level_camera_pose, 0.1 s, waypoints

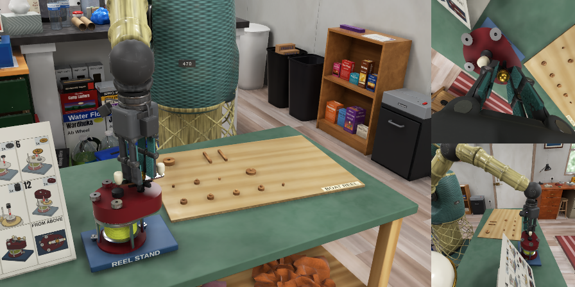R -154 448 821, 0 100 0, 63 0 78, 28. Camera 631, 1 42 91, 100 -2 0
R462612455500600500563500578028

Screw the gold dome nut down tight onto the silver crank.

R461607455500600500556500583028
